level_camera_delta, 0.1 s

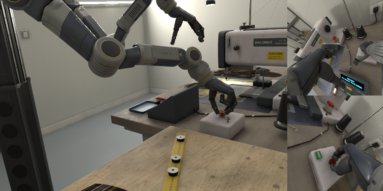R 260 346 908, 1 100 0, 100 -1 -4, 18, tips 15 30 124, 24 64 125, 6 63 125, -10 43 56, -22 42 51. L 166 93 1062, 0 100 0, -100 0 -6, 96, tips 15 12 123, 21 -106 124, 4 -106 125, -13 -107 122, -28 -104 102. Camera 1226, -2 28 96, 100 9 0

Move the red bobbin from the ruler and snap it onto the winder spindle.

R500503500500500500484t503524491i498487496m499487495r500500500l500500500 L500500500
